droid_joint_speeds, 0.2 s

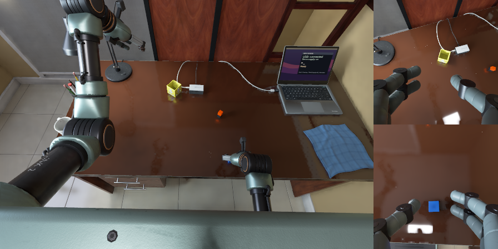R joints -22 -7 112 -3 -63 82, 407 -202 817, 47 3 -88, 7 -100 0, 43, tips 0 -31 146, 12 29 147, -12 29 147. L joints 45 2 88 14 -102 74, 689 200 1152, 50 -21 -84, -37 -93 0, 43, tips 0 30 145, 12 -29 147, -12 -30 147. Torso joints 809. Camera 121 1 1555, 51 1 -86, 2 -100 0

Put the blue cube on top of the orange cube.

[-0.07, -0.05, -0.11, -0.03, 0.20, -0.02, 0.72, 0.000, 0.023, -0.002, 0.000, -0.017, 0.000, 0.000, -0.015, 0.000, 0.00, 0.00, 0.01, 0.00, 0.00, 0.00, 0.66, 0.000, 0.000, 0.000, 0.000, 0.000, 0.000, 0.000, 0.000, 0.000, 0.000]
